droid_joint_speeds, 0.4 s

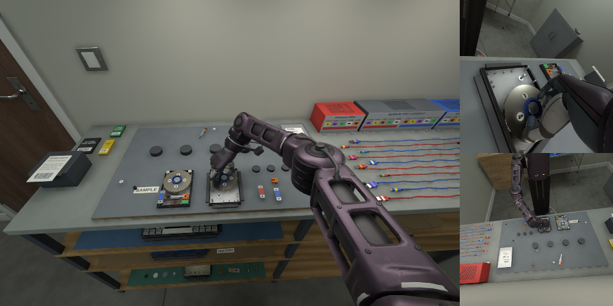R joints 80 10 -95 40 127 -80 -96, 551 -2 870, 0 0 -100, -50 87 0, 22, tips 13 15 91, 14 63 91, 6 37 62, -8 33 56, -18 33 50. Torso joints 645. Base. Camera 135 -5 1372, 73 -4 -68, -5 -100 0

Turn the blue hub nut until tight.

[0.00, 0.00, 0.00, 0.00, 0.00, 0.00, 0.00, 0.96, 0.001, 0.012, -0.002, 0.003, -0.015, -0.002, 0.000, 0.000, 0.000, 0.000, 0.000, -0.004, 0.002, 0.000, -0.004, 0.000, 0.000, 0.000, 0.000]
